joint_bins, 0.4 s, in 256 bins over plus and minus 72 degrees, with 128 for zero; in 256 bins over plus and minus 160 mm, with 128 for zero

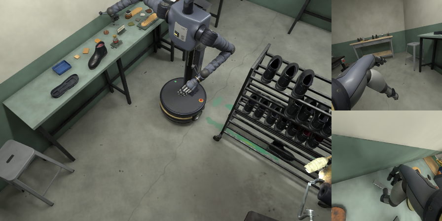R joints 106 102 -130 69 58 -78 113, 187 -808 887, 0 0 -100, -69 -72 0, 14, tips 17 27 107, 17 67 108, 6 44 75, -10 40 66, -21 39 60. L joints -51 12 10 134 45 -17 -1, 328 229 869, 51 -40 -76, -86 -26 -44, 96, tips 15 12 123, 21 -106 124, 4 -106 125, -13 -107 122, -28 -104 102. Torso joints 732. Base. Camera 1182 898 2283, -37 -37 -85, -70 71 -1

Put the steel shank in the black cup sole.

113 120 124 123 140 142 135 38 128 128 128 128 128 128 128 128 128 128 128 128 128 128 128 128 128 128 128 128 128 128 255 128 128 128 128 128 128 128 128 128 128 128 128 128 128 128 128 128 128 128
